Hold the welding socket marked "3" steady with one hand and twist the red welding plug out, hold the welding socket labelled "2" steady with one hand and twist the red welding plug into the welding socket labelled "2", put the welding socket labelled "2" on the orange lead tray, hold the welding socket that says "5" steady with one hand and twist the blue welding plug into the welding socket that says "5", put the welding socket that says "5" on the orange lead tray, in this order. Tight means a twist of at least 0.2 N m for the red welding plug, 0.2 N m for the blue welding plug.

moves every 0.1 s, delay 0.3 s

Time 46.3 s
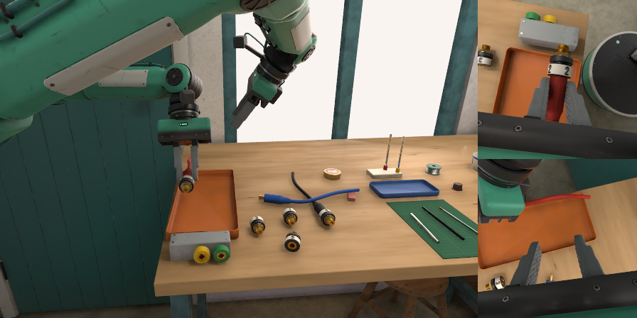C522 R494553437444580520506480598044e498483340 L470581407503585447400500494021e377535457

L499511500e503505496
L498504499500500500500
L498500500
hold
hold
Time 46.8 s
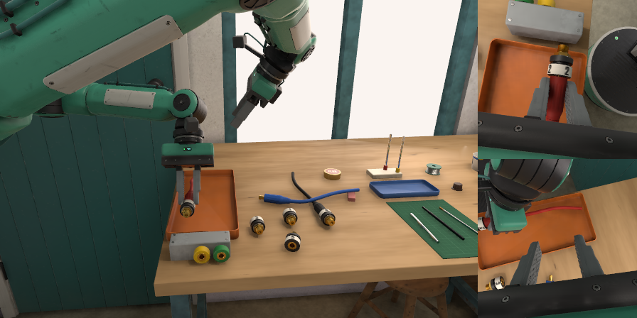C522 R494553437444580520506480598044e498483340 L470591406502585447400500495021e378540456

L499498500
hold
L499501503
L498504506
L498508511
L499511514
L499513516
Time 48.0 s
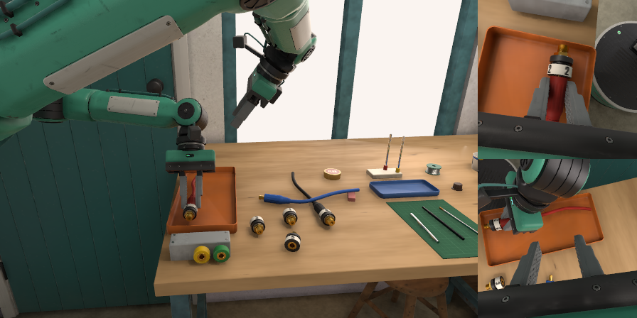C522 R494553437444580520506480598044e498483340 L470599415502584446400500495021e376545456

hold
hold
L499499500
hold
hold
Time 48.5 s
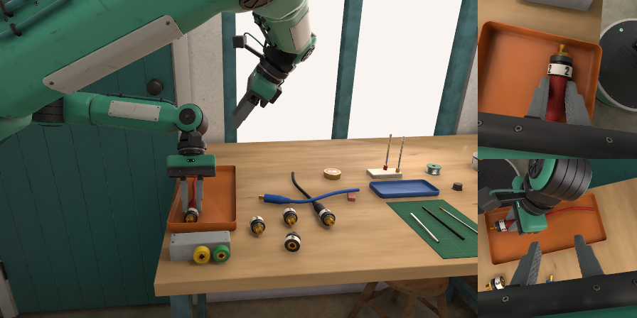C522 R494553437444580520506480598044e498483340 L470601415503584446400500495021e376546456

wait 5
L498499500500500500513
hold
hold
hold
R498499499500499499495 L499498499
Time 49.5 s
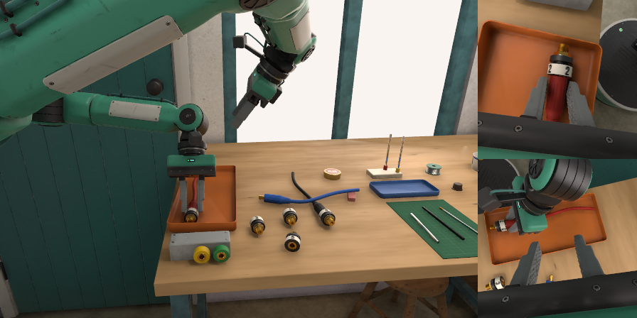C522 R494553437444580520506480598044e498483340 L470602416502584446400500495034e376546456

R499501499502496497500 L499496500
R501504499504491493500 L498492501
R502508499508483489500 L498485504
R503511499510476485500 L497479506
R504513498511471482500 L497473508
R505514498511468481500 L494470509
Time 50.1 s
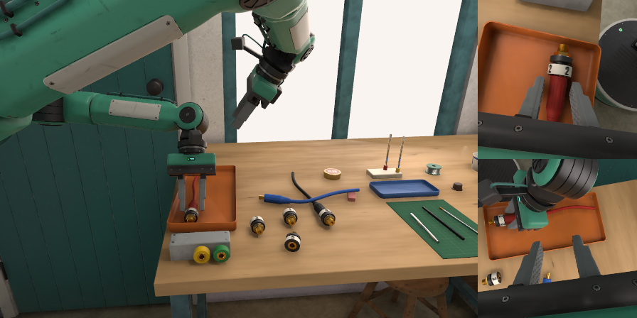C522 R495554437448583519495475597039e498483340 L470599416502584447400500495034e376544457

R505514497510466481500 L485472508e490485515
R505514497508466482500 L474477507
R505513498507466483500e502505506 L462485504
R505514498505465483500e502505507 L453492502
R505514498503464483500e500503509 L451497500500500500500
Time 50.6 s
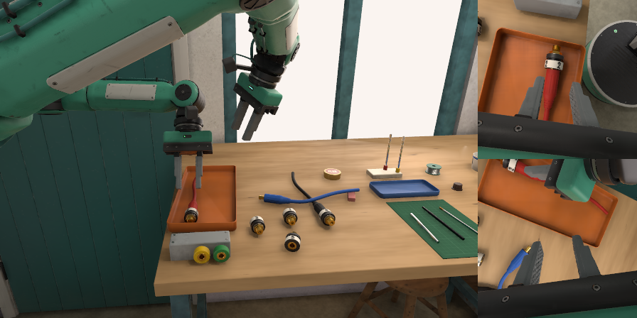C522 R498562436468594512436469570039e498483342 L466586420502585447400500495034e370537464

R505514498501464484500 L455499499
R506513497499464485500 L467499499
R506513497497463485500 L479500499
R506513498496463486500 L489500499
R506513498494463487500
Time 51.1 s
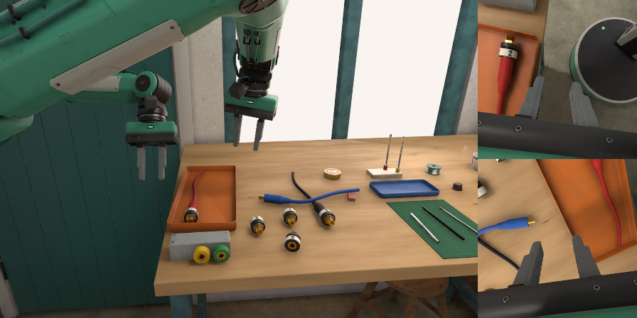C522 R501570435492600505401491511039e498484345 L443583421503585447400500494034e352538479

R505513498492464487500e498502516
R504512498490465488500e498503517
R505512498488464488500
R505512497487465489500
R505513497486467490500
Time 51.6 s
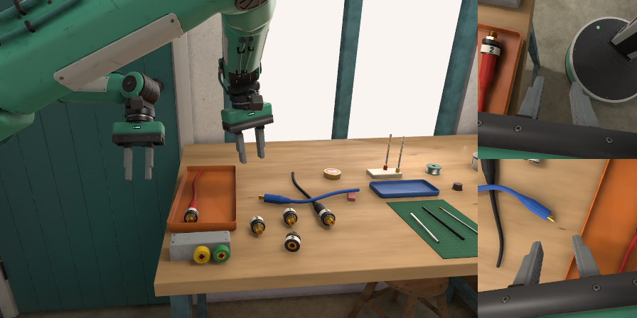C522 R505578434516599497417512445039e496483352 L439583421503585447400500495034e350539480

R506515498487471491500
R506517498489478494500
R505518498492485496500
R503515498
R502511498499498499500
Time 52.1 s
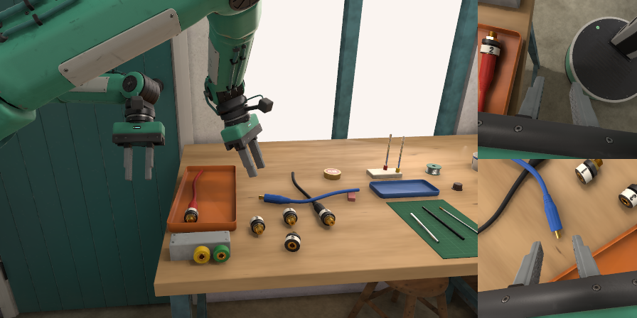C522 R509586433538592490465504406039e494483362 L439583421503585447400500495034e350539480

R500504499
hold
R498499500
R499499500
hold
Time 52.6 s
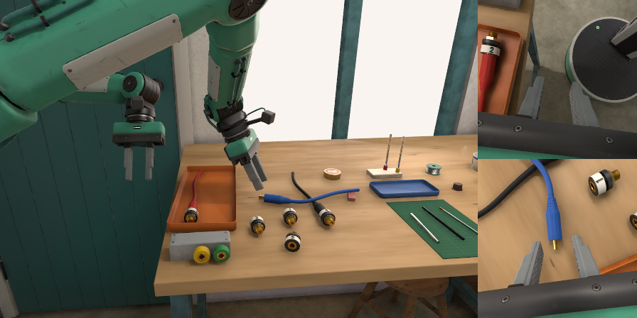C522 R511593432541591489474500403039e494485365 L439583421503585447400500495034e350539480

R501503500500502499500
R502508500500503499500
R504514500500504499500e502514510
R506517500500505499500
R505517499
R503514499
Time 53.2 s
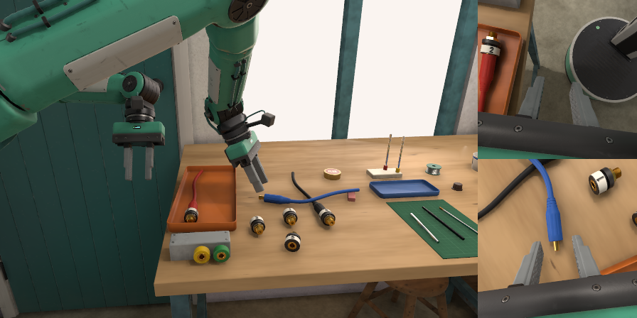C522 R511595433541590488472500404039e494488367 L439583421503585447400500495034e350539480

R501509498
R500505499
hold
hold
R499500500500500500462
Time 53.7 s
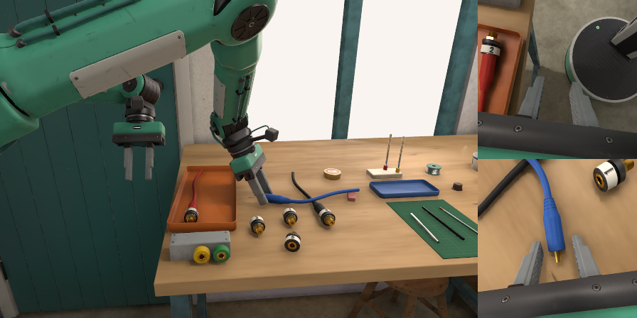C522 R514603432541590486468500405039e495492370 L439583421503585447400500495034e350539480

hold
hold
R500500500
hold
hold
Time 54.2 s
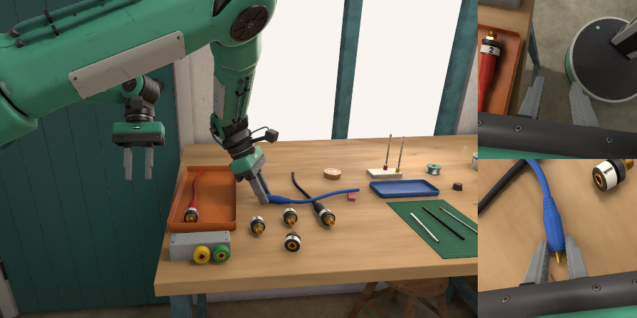C522 R514603432541590486468500405021e494492370 L439583421503585447400500495034e350539480

R500494500 L503497499499495501510
R500486500 L507495499499489502500e501495500
R499473500 L512492498498481504500e502492500
R498463499e499486488 L517488497497473506500
R497459498500503499500e504494483 L522486497495467508500
R497461497500507499500e504496486 L525485497493465508500
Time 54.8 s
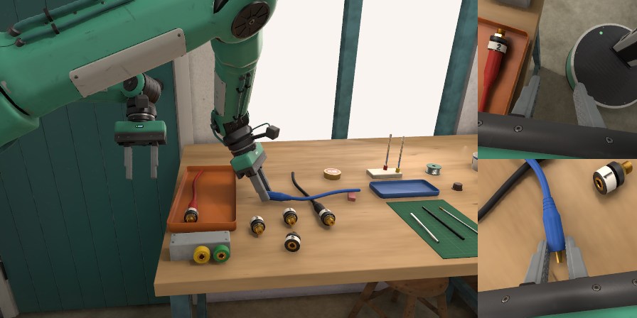C522 R514598432541590486468500405021e494489368 L443581421508584446402496479044e350537480

R497467496500514500500e499494496 L526486497491464508500
R494474495500522500500e495493505 L524485498489464508500
R491480493500529500500 L524484499487464508500
R489484492500533500500 L524484498486466508500
R489486491500535500500 L526484498485466508500
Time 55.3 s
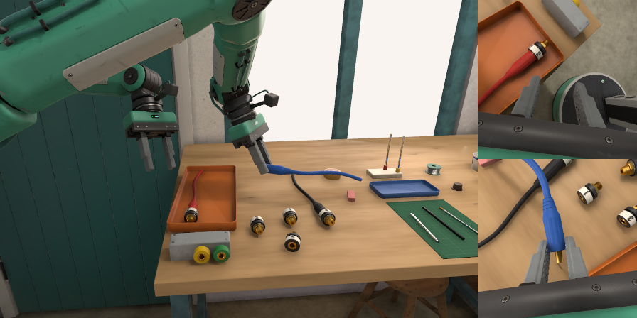C522 R513580431538590478449500414021e495484361 L456574419530579447436475427044e352531480

R489487491500535500500 L525485498484467508500e507489496
R489487492500535500500 L522485498483470507500e505489497
R488487493500535500500 L520486498484473506500
R486489493500534500500 L514490499488480504500
R485492492500535500500 L508494499492487502500
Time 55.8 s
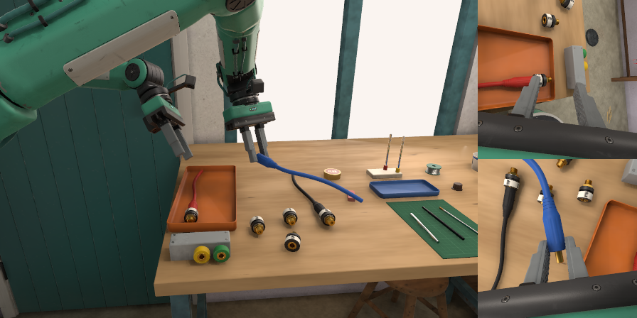C522 R508573426517590460408500461021e492482364 L470566419551570450492446416044e355526478

R485495491500535500500e505504493 L503496499496494500500
R484498490501534500500 L500498499499498500500
R483499490501535500500
R483499491500535500500
R484499492500535500500
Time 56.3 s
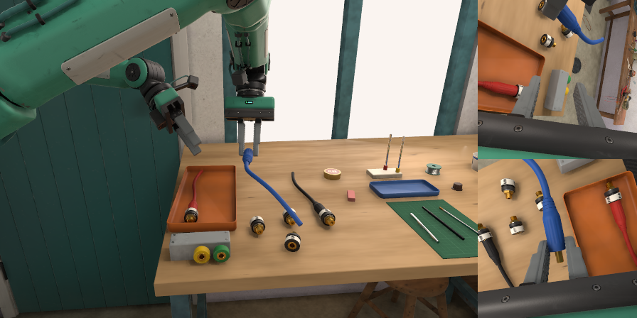C522 R500570422490590458403500525021e494482360 L475564419558566453512436425044e356523477

R484499493500535500500
R484499493501535500500
R484499493501535500500
R486498493500533501500e504501474
R487498494500530501500
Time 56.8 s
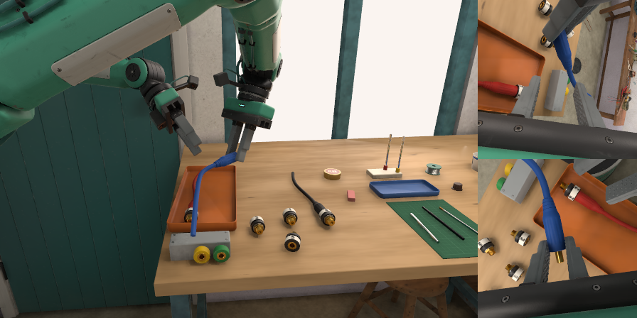C522 R492570418467591474439500579021e496480349 L475564419558566453512436424044e356523477

R490499496500523500500
R493499497500515500500
R496499499500507500500
hold
hold
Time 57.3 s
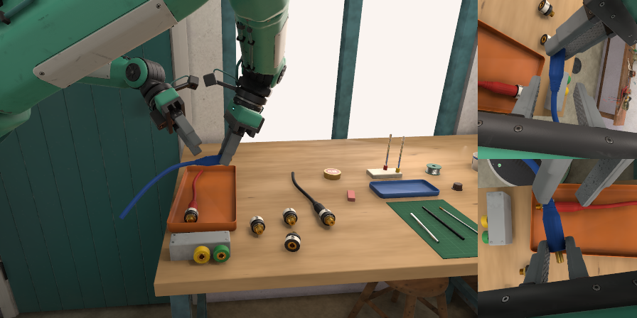C522 R487570416458591492482500598021e497479337 L475564418558566453512436424044e356523477

hold
R499498499
L499499499500500500494
L503502499
L509506498500499500500
L514511495500498500500
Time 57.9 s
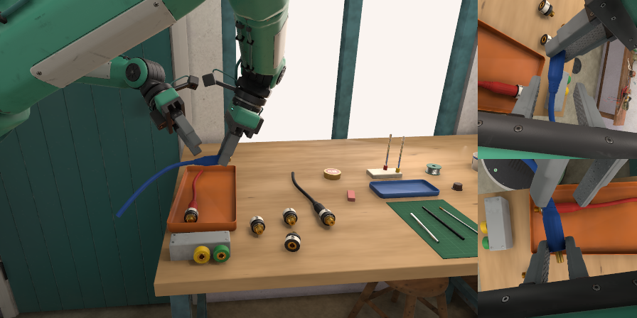C522 R487570416458591493484500599021e497479337 L475564418558566453512436424038e356523477

L516514492
L512512492500499499500
L506507495
hold
L499499499
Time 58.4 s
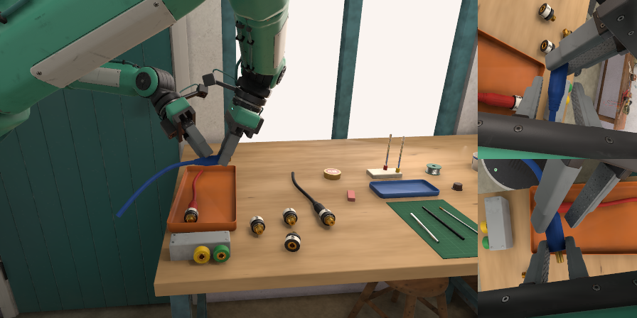C522 R487570416458591493484500599021e497479337 L482570416559566454514436425038e363527472

L499499500500500500462
hold
hold
hold
hold
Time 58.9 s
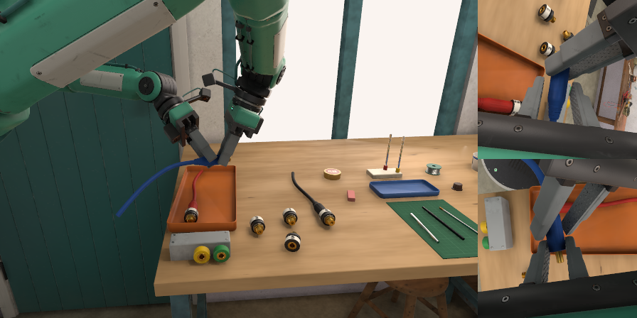C522 R487570416458591493484500599021e497479337 L483570415559566454514435425021e363528472

hold
R498499499500500500515
hold
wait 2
R501497500
R504495500
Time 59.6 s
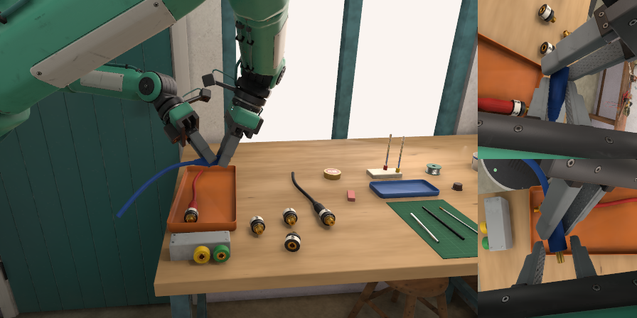C522 R486570416458591493484500599036e497479336 L483571416559566454514436425021e363528472

R510492500500499500500
R517490500500497499500
R523492496500493499500
R527499489499485498500
R530508482499476498508
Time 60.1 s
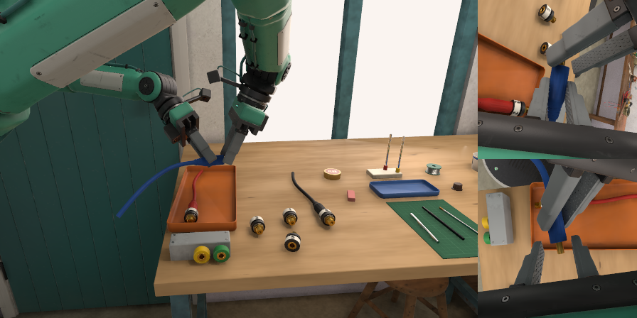C522 R491568416459591493482500598036e497479337 L483571416559566454514436425021e363528472

R531517475499467498500
R531522470498462499500e507517506
R531524469497461500500 Le501498499
R530524469496461501500 L498498499
R529525469495463503500
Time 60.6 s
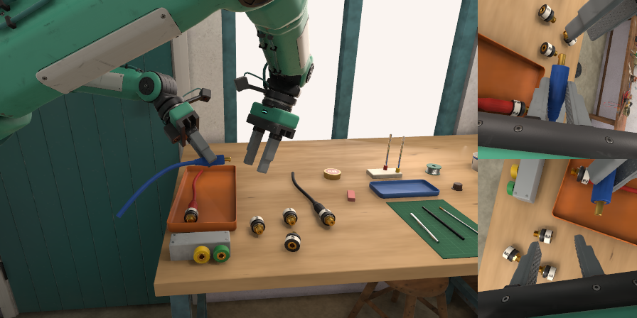C522 R508574406469591474438501579044e499484339 L483571416559566454514436425021e363528472

R524525473495469504500
R518525478496477503500
R510522484497485501500
R503516490
R499509495500498500500
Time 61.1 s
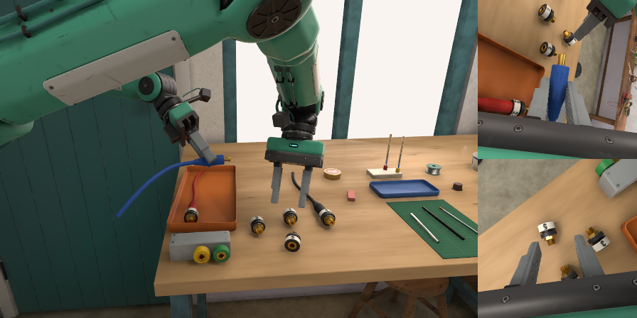C522 R522588392486587453404500529044e502491342 L483571415559566454514436425021e363527472

hold
R499500499
hold
hold
R498504498e502507502
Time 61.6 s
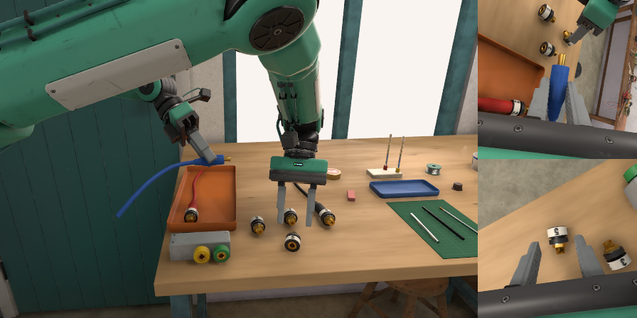C522 R524593389488587452403500523044e502493342 L483570415559566454514436425021e363527472

R497510496e502508501
R497517493e503511503
R497520492
R497516494
R497509497
R498503498
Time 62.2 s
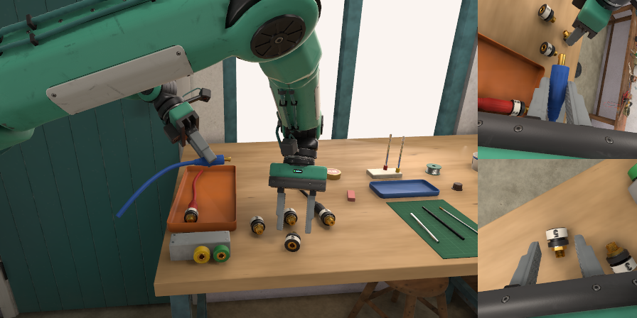C522 R523599387488587451403500523044e503497342 L483570415559566454514436425021e363527472

hold
hold
R499499500500500500460
R498499500500500500460
R498498500500500500462
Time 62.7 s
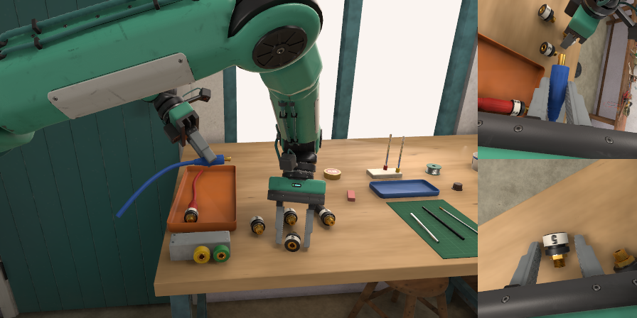C522 R523603385488587452403500523044e504498342 L483570415559566454514436425021e363527472

hold
hold
hold
L497496500496498499500
L494492500490496499500
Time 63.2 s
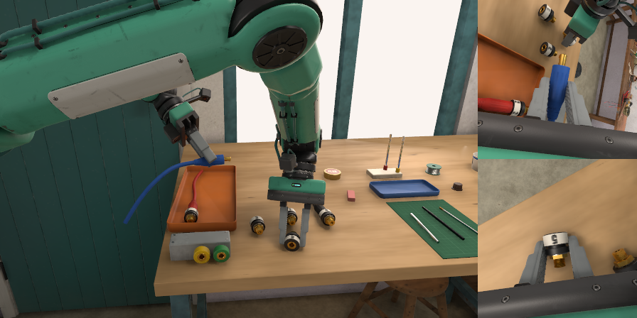C522 R523603386488587451403500523029e504498342 L483570415559566454514436425021e363527472

L490486501481494498500
L488480501474492496500
R499492500 L486477502469490496500
R498485500 L485476503466490496500e471545510
R494475503501503501500 L485476503466490496500
